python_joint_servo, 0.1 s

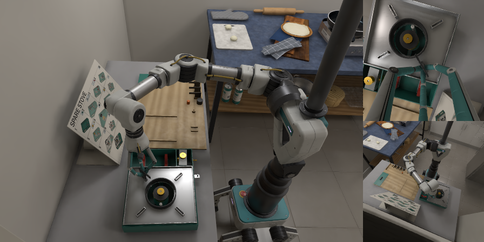R joints 103 18 -87 67 -79 90 -113, 636 51 102, -6 19 -98, 95 -29 -11, 0, tips 0 -6 198, 8 4 200, -4 1 199. Torso joints 227. Base. Camera 563 550 963, -9 -66 -75, -100 9 4
arm.servo_j([1.803, 0.312, -1.513, 1.166, -1.376, 1.567, -1.976])
arm.gripper.move(0.000)
arm.move_thumb(0.000, -0.006, 0.198)
arm.move_index(0.008, 0.004, 0.200)
arm.move_middle(-0.004, 0.001, 0.199)
torso.move(0.227)
base.move(0.000, 0.000, 0.000)

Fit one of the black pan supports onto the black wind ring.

arm.servo_j([1.802, 0.316, -1.514, 1.167, -1.377, 1.566, -1.979])
arm.gripper.move(0.009)
arm.move_thumb(0.000, 0.006, 0.193)
arm.move_index(-0.011, -0.007, 0.191)
arm.move_middle(0.012, -0.006, 0.192)
